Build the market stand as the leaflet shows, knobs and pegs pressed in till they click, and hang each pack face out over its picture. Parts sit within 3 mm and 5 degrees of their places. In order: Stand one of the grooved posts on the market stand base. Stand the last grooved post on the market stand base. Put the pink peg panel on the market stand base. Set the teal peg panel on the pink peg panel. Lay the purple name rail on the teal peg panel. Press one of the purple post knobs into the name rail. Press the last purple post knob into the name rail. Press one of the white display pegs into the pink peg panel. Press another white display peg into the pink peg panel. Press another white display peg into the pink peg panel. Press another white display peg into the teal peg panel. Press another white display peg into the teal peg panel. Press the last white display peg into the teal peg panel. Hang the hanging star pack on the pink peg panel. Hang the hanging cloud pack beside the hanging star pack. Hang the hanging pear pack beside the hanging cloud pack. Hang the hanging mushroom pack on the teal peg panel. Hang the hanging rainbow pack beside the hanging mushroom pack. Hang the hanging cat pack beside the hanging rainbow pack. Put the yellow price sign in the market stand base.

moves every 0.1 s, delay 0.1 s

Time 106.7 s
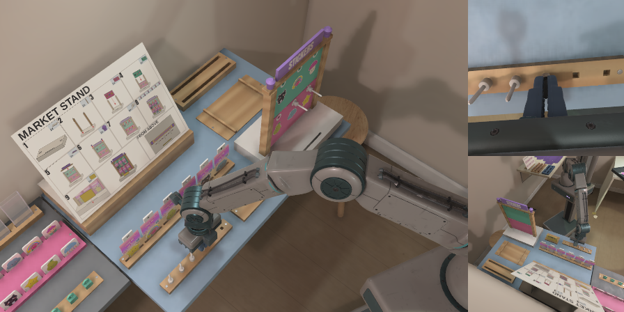C556 R478799377499600500565501576004e549687367

R503477503501499501500
R513471511503496504500
R526473521504492508500
R535479530505488511500
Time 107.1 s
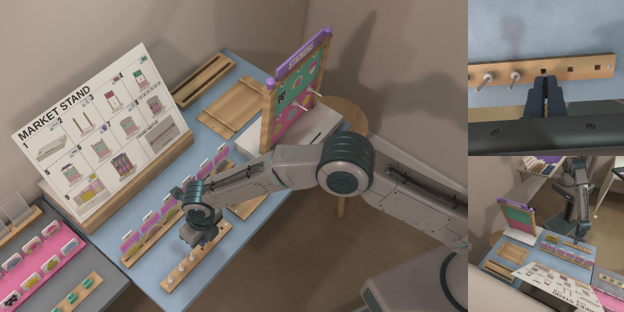C556 R481790380495600502562501578004e555675368

R539485533506486512500
R540490534507486513500
R540490534508487513500
R539490536509489515500
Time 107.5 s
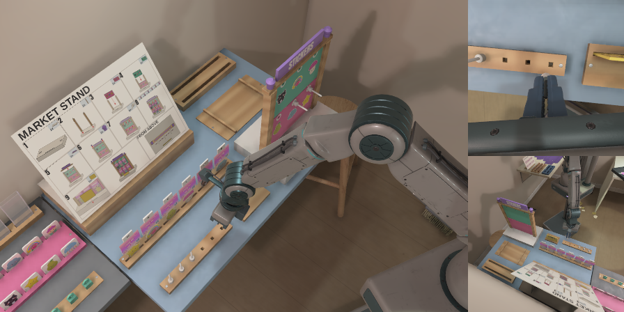C556 R496784394476597509546503589004e568659375

R536489536509492516500
R533490536510495517500
R530489535510497517500
R526489534510499517500
